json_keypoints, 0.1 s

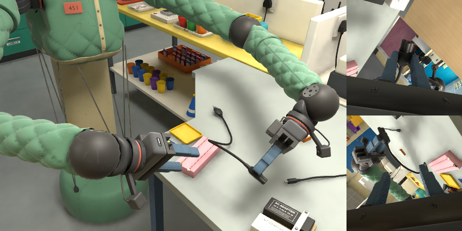R 983 -26 180, -1 89 -46, -41 -43 -81, 53. L 1049 133 135, 9 -82 -56, 51 -45 73, 23. Camera 1412 -287 639, -72 39 -57, 48 88 0
{"right": {"points": [984.7, -132.7, 234.8, 997.9, -10.6, 208.9, 967.8, -41.7, 150.1]}, "left": {"points": [1038.3, 231.4, 203.0, 1059.7, 123.1, 151.2, 1037.7, 142.3, 119.8]}}

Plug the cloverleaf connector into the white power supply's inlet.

{"right": {"points": [1019.8, -112.9, 213.2, 1037.5, 9.8, 202.7, 1007.5, -8.4, 146.7]}, "left": {"points": [1038.0, 238.7, 200.6, 1056.6, 128.9, 154.8, 1046.2, 135.6, 139.0]}}
